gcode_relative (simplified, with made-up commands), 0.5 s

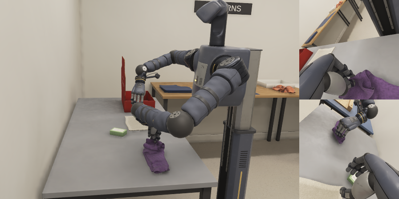R 367 -280 153, 0 0 -100, 26 97 0, 40, tips 15 19 124, 21 74 125, 4 75 126, -13 75 121, -28 76 110. L 327 1 55, -8 -8 -99, 71 70 -11, 0, tips 16 -39 124, 21 -55 127, 1 -51 126, -12 -47 121, -28 -49 110. Base. Camera 581 1211 586, -17 -95 -25, -99 17 3

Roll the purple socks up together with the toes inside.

T2 G91 G1 X8.6 Y16.2 Z17.3 A-10.2 B8.8 C11.5 S0.0
T2 M100 (index) -0.9 1.0 -0.7
